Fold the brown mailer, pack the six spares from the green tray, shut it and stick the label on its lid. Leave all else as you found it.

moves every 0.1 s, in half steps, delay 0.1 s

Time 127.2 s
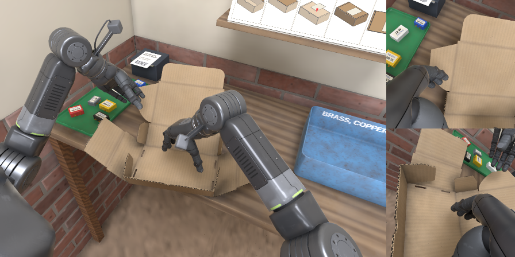C542 R500632369505600497426506567096t515488623i521606624m504606626r487607622l472603603e558607296 L470611401566571476514456411096t515518620i521389621m504388622r488387618l472390598e405622348

R495500461493540496500 L501498488500494500500e486498500
R495500461492538497500 L499500490e487500501
R497500462492538497500 L499498490500496500500e491500499
R494502462491538496500 L501498491500496500500
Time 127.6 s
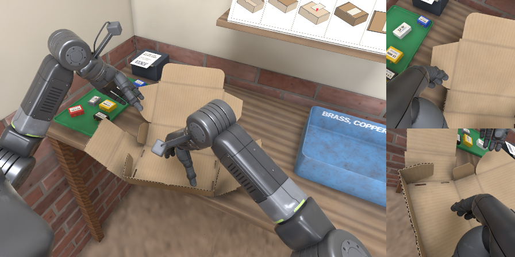C542 R499632361506599490448512585096t515488623i521606624m504606626r487607622l472603603e561607294 L470611399567571478517456412096t515518620i521389621m504388622r488387618l472390598e401621348

R495506465492536497500 L499500490500494500500
R495512468492534497500 L499504490e488502499
R496528478495530497500 L500508493500498500500e481500499
R494540491497522498500 L501514496e482502498
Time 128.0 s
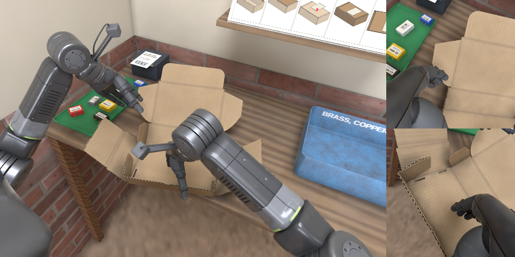C542 R498634354504598483472517594096t515488623i521606624m504606626r487607622l472603603e562607293 L470612398568571480520456412096t515518620i521389621m504388622r488387618l472390598e400622348

R496544502498514499500 L501520496e487508494
R497538508500508500500 L501522496
R499530509 L500524493
R502524508 L500524493
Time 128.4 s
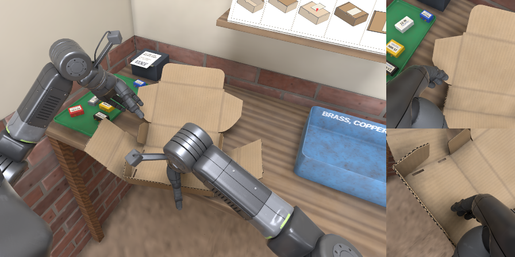C542 R497642354503598481484519597096t515488623i521606624m504606626r487607622l472603603e560611293 L470616397568571480520456412096t515518620i521389621m504388622r488387618l472390598e397623347

R504518508500494500500 L501520496
R507518507500488500500 L501518496
R514518504498478499500
R518518502496468499500m500506500 L501504498
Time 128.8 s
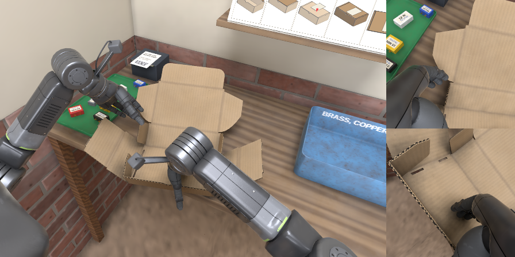C542 R497645356504598483480517597096t515488623i521606624m504602625r487607622l472603603e560613292 L470621396568571480520456412096t515518620i521389621m504388622r488387618l472390598e396626345

R521518502496462499500m500508500
R522518503494460498500m500510500
R522516503494460498500m499512500
R521516505492460497500m499513500
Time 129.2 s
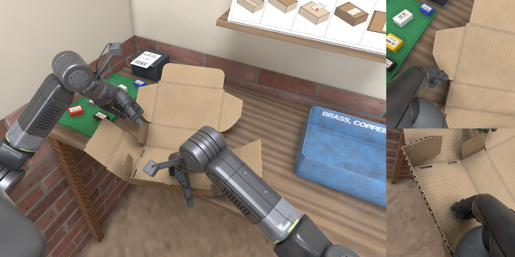C542 R501646357508599486457516589096t515488623i521606624m505600625r487607622l472603603e563613290 L470622396568571480520456412096t515518620i521389621m504388622r488387618l472390598e396627345

R521516505492460497500m498514499
R523516506492460497500m498515499
R523518506492460497500t499500500m497515499
R520518506493464496500m497515499
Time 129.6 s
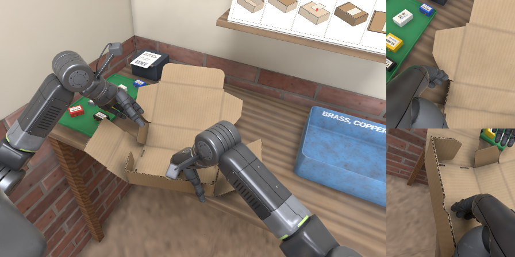C542 R504645359511599489434516573096t516488623i521606624m505602625r487607622l472603603e564612289 L470621396568571480520456412096t515518620i521389621m504388622r488387618l472390598e396627345

R512518503493476496500m497515499
R507518500
Rt498501500m497513499
Rm498510499
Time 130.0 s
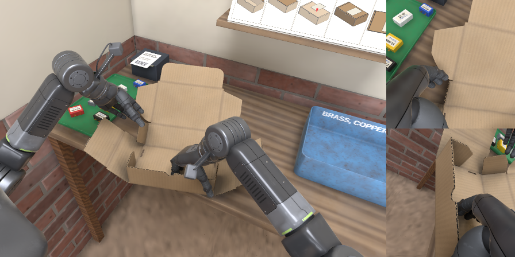C542 R507645360513599492422515560096t516488623i521606624m504609625r487607622l472603603e564612290 L470621396568571480520456412096t515518620i521389621m504388622r488387618l472390598e396627345

Rm498506499
Rt499500499m499503499
Rm499500500
Rt500501499m500498501 L499498502
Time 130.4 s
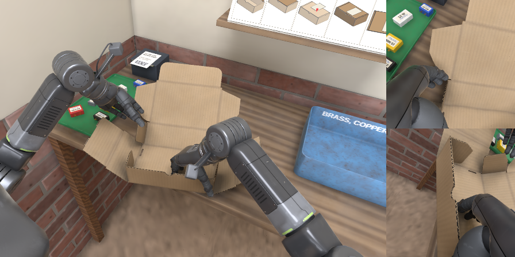C542 R507646360512599492422515561096t514489623i521606624m503615624r487607622l472603603e564612290 L470621396568571480520456412096t515518620i521389621m504388622r488387618l472390598e396627345

Rt501502500m500496502
Rt501503501m500495502
Rm500493503 L498498499
Rm501492503
